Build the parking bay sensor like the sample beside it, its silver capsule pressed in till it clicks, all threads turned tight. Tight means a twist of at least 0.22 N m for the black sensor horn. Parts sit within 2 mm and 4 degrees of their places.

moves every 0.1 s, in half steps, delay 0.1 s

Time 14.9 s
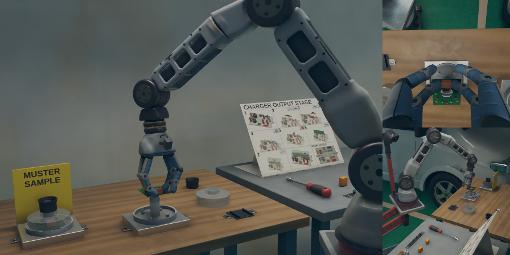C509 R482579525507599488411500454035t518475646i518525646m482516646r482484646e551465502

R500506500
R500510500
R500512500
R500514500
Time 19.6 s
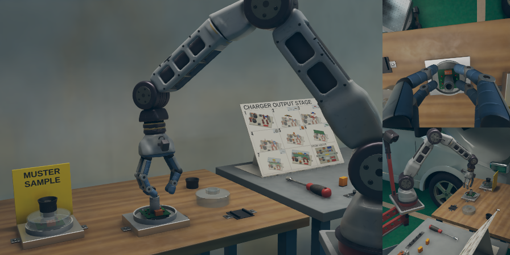C509 R481578528507599488406503466027t518478646i518521646m482526646r482474646e550465503

R487488587506592488500i500506502m500500502r500500502
R488500588506596488500t500490503m500507503
R487506587507596490500m500502501
R487506587507596490500
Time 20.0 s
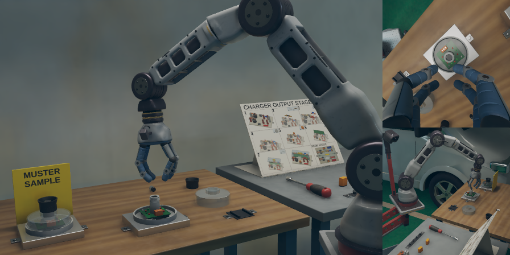C509 R478575545507599487405511531029t518477646i518522646m482523647r482477647e548469510

R487508587507596490500
R487512587507596490500
R485512585507596490500
R487516587506596488500
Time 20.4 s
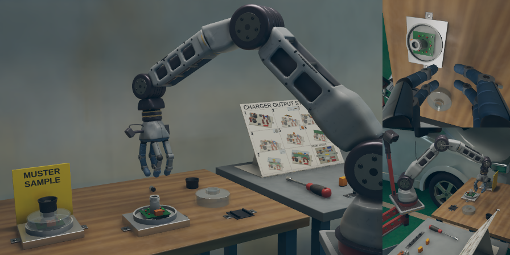C509 R476577563506599488448514584030t518477646i518523647m482523647r482476647e544476520

R487518587508596487500
R487520587508596487500
R485522585507596490500
R487524587507596490500
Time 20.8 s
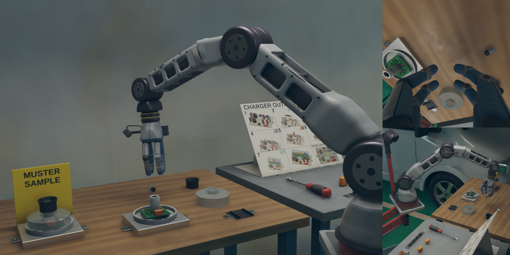C509 R473580579507599487506512599030t518477646i518523647m482523647r482476647e540488531

R487524584507596490500
R489526583507592490500
R489524570507580490500
R490526557506564491500
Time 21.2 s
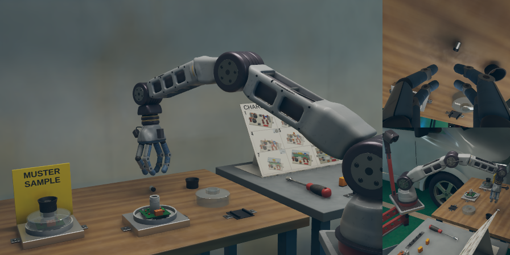C509 R471586599506599487573504568030t518477646i518523647m482523647r482476647e536503542

R493522538504544495500
R497522527503528498500
R499516513502514499500
R499514506
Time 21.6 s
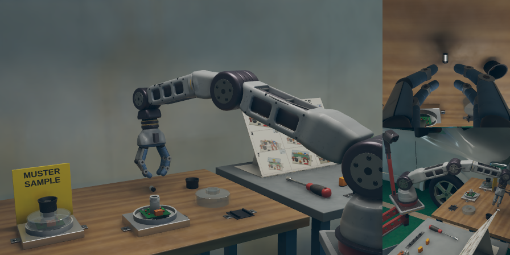C509 R470590606506599488590500544030t518477646i518523647m482523647r482476647e534516548

R498506501
hold
hold
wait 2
R497516500500502500500t500503500i500498500m500497500r500503500
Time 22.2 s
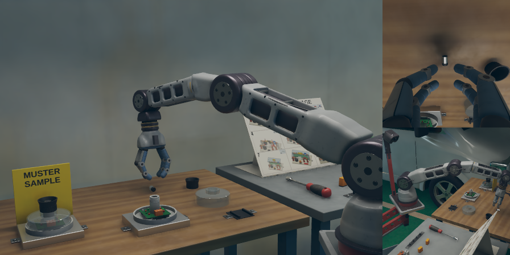C509 R470592606506599487590500544030t518477646i518523647m482523647r482476647e533518549

R494532502t500504499i500493498m500493498r500508498
R494542502t500515495i500477491m500477491r500524491
R496538501t500501500i500499500m500499500r500501500
R498530501i500505502m500505502
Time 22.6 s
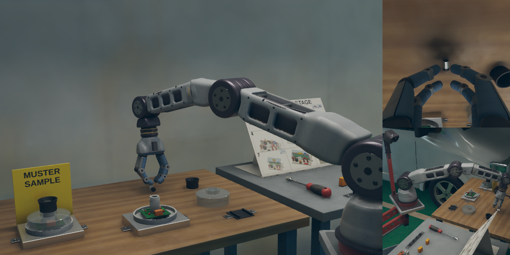C509 R469598607506599487590500543009t518485644i518511643m482511643r482490643e532521550

R500524500t500493503
R500514500
R500510500
hold
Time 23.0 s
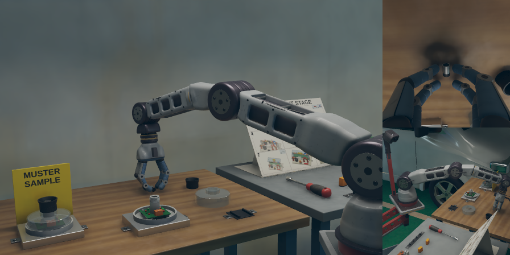C509 R469602607506599487590500543024t518480646i518520646m482520646r482480646e532523550

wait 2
Rt500503500i500497500m500497500r500503500
R500502500t500505500i500495500m500496500r500505500
Rm500495500
Rt500505500i500495500m500495500r500505500
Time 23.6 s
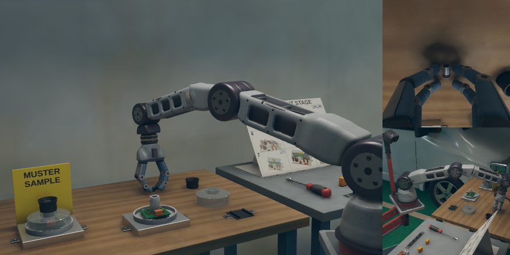C509 R469603607506599487590500543020t518482647i518518646m482518646r482482647e532523550

Rt500505500i500495500m500495500r500505500
R500502500500502500500t500505500m500495500r500505500
Rt500499500i500501500m500495500r500505500
R500502500500500500500i500500499m500495500r500505500
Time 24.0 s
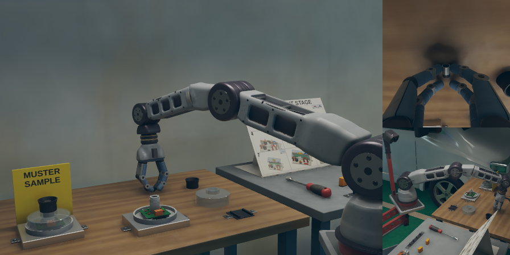C509 R469603607506599488591500542013t518486647i518515647m482513646r482488647e532523550

Rt500499499m500495500r500505500
Rm500495500r500505500
Rm500497500r500502500
Rt500509497i500488495m500489494r500511494
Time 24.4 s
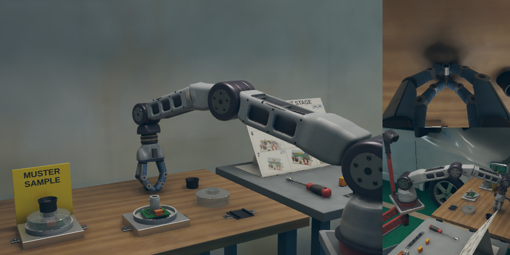C509 R469603607506599488591500542014t518485646i518515646m482508647r482493647e532523550

Rt500517493i500477489m500478487r500522487
Rt500522489i500469483m500471480r500530480
Ri500470484m500492495r500508495
Rm500506500r500495500
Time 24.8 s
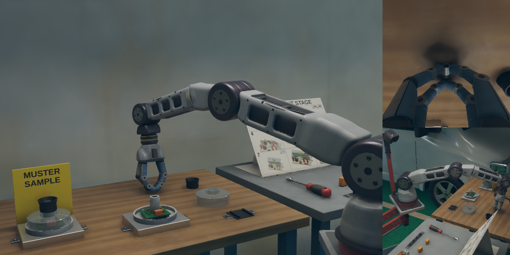C509 R469603607506599488591500542010t518487646i518513645m482505645r482495645e532523550

Rm500507501r500494500
Rm500508501r500493501
Rm500509501r500492501
Rm500509501r500491501
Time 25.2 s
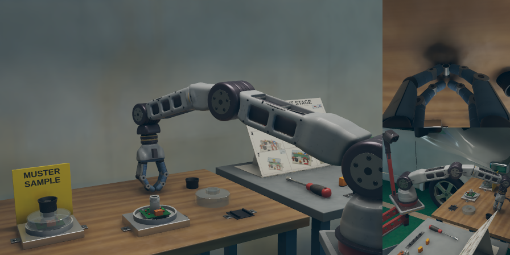C509 R469603607506599488591500542009t518488646i518513645m482511645r482490645e532523550

Rm500509501r500491501
Rm500509501r500491501
hold
hold
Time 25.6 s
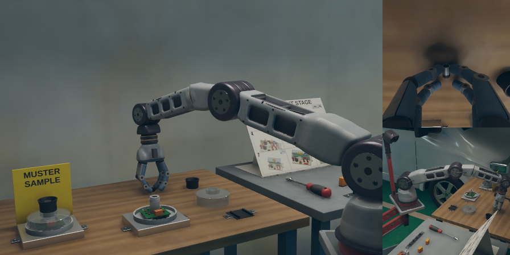C509 R469603607506599488591500542009t518488646i518513645m482521647r482480647e532523550

hold
R501480492495494504500
R504460482490482507500
R507448462477462517500
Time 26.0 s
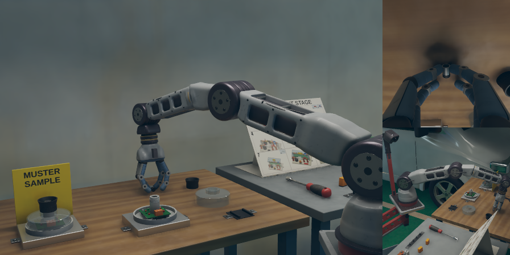C509 R469602606505599486590501544009t518488646i518513645m482525647r482477647e532522550

R509456441466440525500
R513462426460428534500
R513466419459424542500
R514470418458426551500
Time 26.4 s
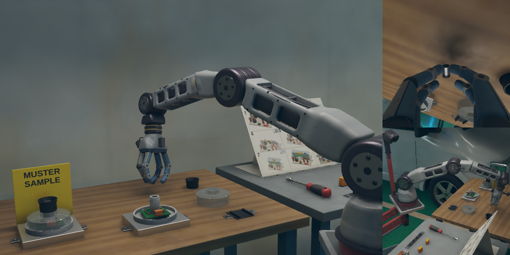C509 R470592595498595468566526571009t518488646i518513645m482525647r482477647e536513549

R513474419460428557500
R513478419463432562500
R513478419465436568500
R514482418467442574500
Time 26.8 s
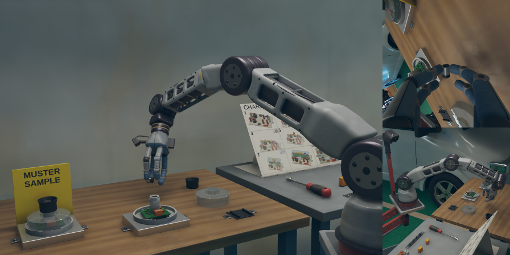C509 R472586577487579440508561579009t518488646i518513645m482525647r482477647e541505549

R514486418469446580500
R513490416471452583500
R511494417474458586500
R513496419477464587500
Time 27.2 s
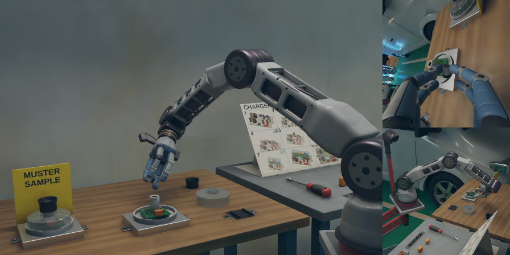C509 R474582559477554419444561557009t518488646i518513645m482525647r482477647e544501548

R512498422479472587500
R511500430481480579500
R509504444486486565500
R504510462490492544500
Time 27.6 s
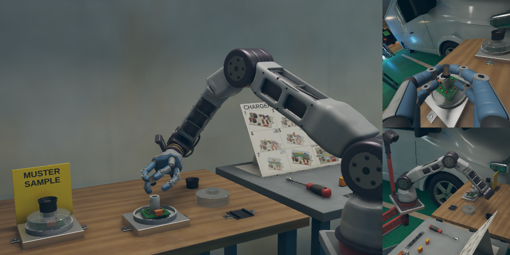C509 R476581543471526408409521535009t518488646i518513645m482525647r482477647e543502548

R504512475494496529500
R502514486496498515500
R501512494498498507500
R500508500
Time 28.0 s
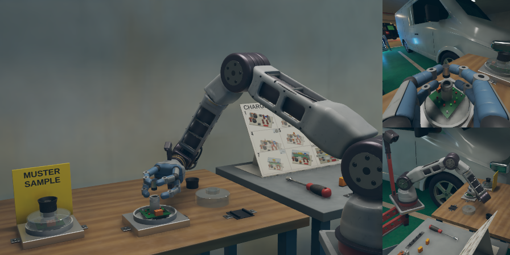C509 R477583536469514406405500531009t518488646i518513645m482525647r482477647e541504548

hold
hold
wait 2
R500500503502500496500
R501502504501500492500
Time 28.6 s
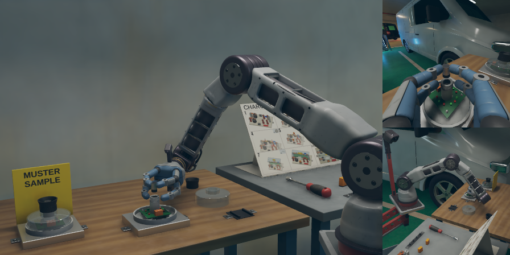C509 R477584536470514406405499530009t518488646i518513645m482525647r482477647e540505549

R500504503501500492500
R500508500
R500510500
R500514500
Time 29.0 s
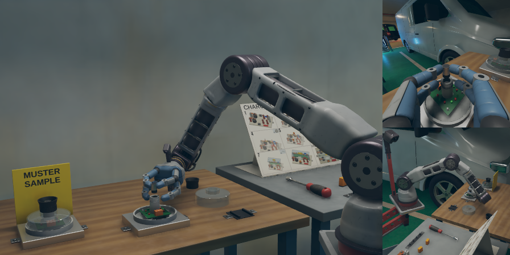C509 R477584537471516406405504530009t518488646i518513645m482525647r482477647e540505549

R500512500
R500510500
R500508500
R500510500
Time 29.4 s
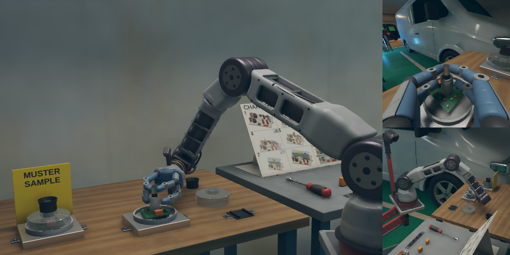C509 R477587537471516406405504530009t518488646i518513645m482525647r482477647e540507549

R500508500
R500506500
hold
R500502500
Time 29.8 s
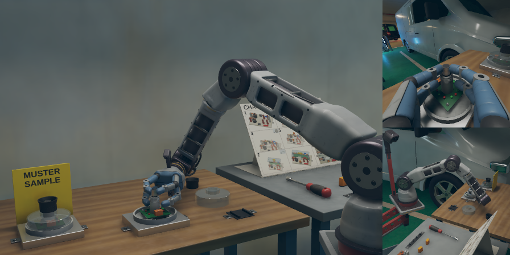C509 R477588537471516406405504530009t518488646i518513645m482525647r482477647e539508550

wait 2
Rt500515492i500477489m500507500r500493500
Rt500505498i500492497m500502500r500498500
Rt500499500i500500501m500499500r500501500
Ri500501500m500497500r500503500
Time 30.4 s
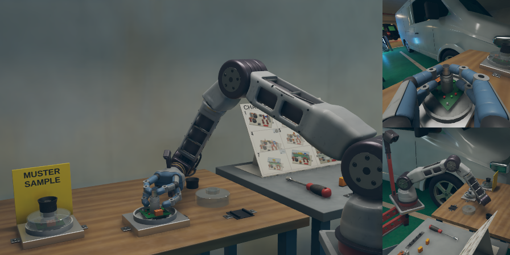C509 R477589537471516406405504530010t518487646i518513645m482528647r482473647e539508550

Rt500499500m500499500r500501500
Ri500500499m500501500r500499500
Rt500497500i500502499m500504500r500496500
Rt500490500i500510500m500507500r500494500
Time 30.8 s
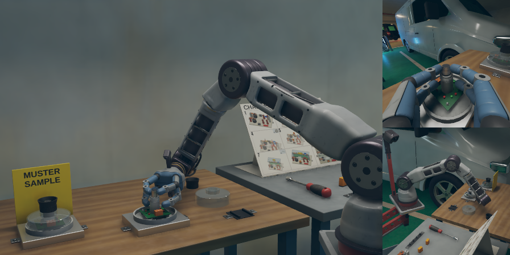C509 R477589537471516406405504530014t518485646i518515646m482526647r482475647e539508550

Rt500485501i500515501m500509500r500491500
Ri500514501m500508500r500492500
Rm500504500r500495500
R500496500t500497500m500501500r500499500
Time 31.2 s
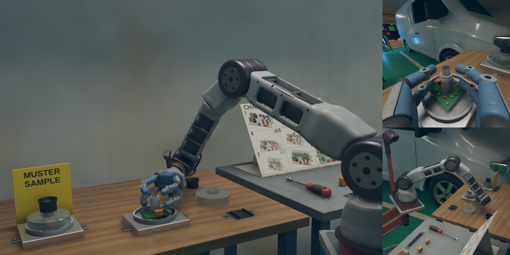C509 R477589537471516406405504530039t518472647i518527646m482534647r482468647e539508550

R500482500m500498500r500501500
R500466500r500503500
R500454500m500497500
R503450500m500497500
